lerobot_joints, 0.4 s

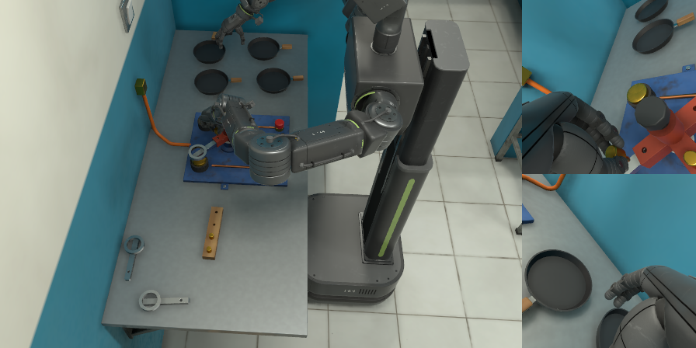R joints 109 82 -124 105 81 -38 12, 502 -395 117, 0 0 -100, 97 26 0, 68, tips 13 -1 105, 20 80 105, 5 80 105, -8 34 55, -18 33 50. L joints 103 35 -116 109 70 -38 40, 510 38 136, 0 1 -100, -70 72 1, 7, tips 14 -27 104, 20 -47 105, 5 -48 106, -9 -36 47, -18 -35 43. Torso joints 718. Base. Camera 321 1041 1279, 3 -59 -81, -100 -5 0
{"right_j1.pos": 109.1, "right_j2.pos": 82.1, "right_j3.pos": -124.0, "right_j4.pos": 105.2, "right_j5.pos": 80.9, "right_j6.pos": -37.9, "right_j7.pos": 12.1, "right_grip.pos": 84, "right_thumb_x.pos": 12.8, "right_thumb_y.pos": -0.8, "right_thumb_z.pos": 104.5, "right_index_x.pos": 19.7, "right_index_y.pos": 79.6, "right_index_z.pos": 105.4, "right_middle_x.pos": 5.1, "right_middle_y.pos": 79.6, "right_middle_z.pos": 105.2, "right_ring_x.pos": -8.2, "right_ring_y.pos": 33.8, "right_ring_z.pos": 55.3, "right_little_x.pos": -17.7, "right_little_y.pos": 32.8, "right_little_z.pos": 50.4, "left_j1.pos": 103.2, "left_j2.pos": 34.9, "left_j3.pos": -115.8, "left_j4.pos": 109.1, "left_j5.pos": 70.0, "left_j6.pos": -38.4, "left_j7.pos": 40.4, "left_grip.pos": 9, "left_thumb_x.pos": 13.6, "left_thumb_y.pos": -27.5, "left_thumb_z.pos": 104.2, "left_index_x.pos": 19.8, "left_index_y.pos": -46.7, "left_index_z.pos": 105.4, "left_middle_x.pos": 5.1, "left_middle_y.pos": -47.9, "left_middle_z.pos": 105.7, "left_ring_x.pos": -8.9, "left_ring_y.pos": -35.6, "left_ring_z.pos": 47.1, "left_little_x.pos": -18.3, "left_little_y.pos": -35.0, "left_little_z.pos": 43.1, "t1.pos": 718.0, "forward.pos": 0.0, "left.pos": 0.0, "turn_left.pos": 0.0}

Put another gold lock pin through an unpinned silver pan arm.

{"right_j1.pos": 109.1, "right_j2.pos": 82.2, "right_j3.pos": -124.0, "right_j4.pos": 105.2, "right_j5.pos": 80.9, "right_j6.pos": -37.9, "right_j7.pos": 12.1, "right_grip.pos": 84, "right_thumb_x.pos": 12.9, "right_thumb_y.pos": -1.1, "right_thumb_z.pos": 104.5, "right_index_x.pos": 19.7, "right_index_y.pos": 79.7, "right_index_z.pos": 105.3, "right_middle_x.pos": 5.2, "right_middle_y.pos": 79.3, "right_middle_z.pos": 105.2, "right_ring_x.pos": -8.2, "right_ring_y.pos": 33.8, "right_ring_z.pos": 55.1, "right_little_x.pos": -17.5, "right_little_y.pos": 32.8, "right_little_z.pos": 50.6, "left_j1.pos": 100.2, "left_j2.pos": 31.5, "left_j3.pos": -115.4, "left_j4.pos": 106.4, "left_j5.pos": 68.4, "left_j6.pos": -36.8, "left_j7.pos": 40.0, "left_grip.pos": 0, "left_thumb_x.pos": 14.4, "left_thumb_y.pos": -39.1, "left_thumb_z.pos": 100.4, "left_index_x.pos": 19.2, "left_index_y.pos": -41.5, "left_index_z.pos": 103.5, "left_middle_x.pos": 4.8, "left_middle_y.pos": -41.2, "left_middle_z.pos": 102.7, "left_ring_x.pos": -8.6, "left_ring_y.pos": -35.4, "left_ring_z.pos": 47.1, "left_little_x.pos": -17.8, "left_little_y.pos": -34.7, "left_little_z.pos": 43.1, "t1.pos": 718.1, "forward.pos": 0.0, "left.pos": 0.0, "turn_left.pos": 0.0}
